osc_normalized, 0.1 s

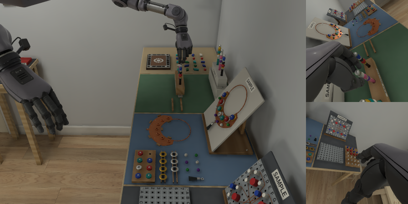R 430 -399 373, 0 0 -100, 100 0 0, 96, tips 15 -12 123, 26 105 124, 5 106 125, -16 106 122, -40 102 103. L 398 488 157, -1 1 -100, -62 78 2, 21, tips 15 -29 124, 22 -66 126, 5 -65 125, -11 -40 66, -27 -37 59. Base. Camera 942 -742 777, -42 72 -55, 87 49 -1

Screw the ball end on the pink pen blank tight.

[0.000, 0.000, 0.000, 0.000, 0.000, 0.000, -1.00, 0.000, 0.000, 0.000, 0.000, 0.000, 0.000, 0.000, 0.000, 0.000, 0.000, 0.000, 0.000, 0.000, 0.000, 0.000, -0.002, 0.000, -0.002, -0.003, -0.004, 0.270, 0.56, 0.000, 0.000, 0.000, 0.000, 0.000, 0.000, 0.000, 0.000, 0.000, 0.000, 0.000, 0.000, 0.000, 0.000, 0.000, 0.000, 0.000, 0.000]
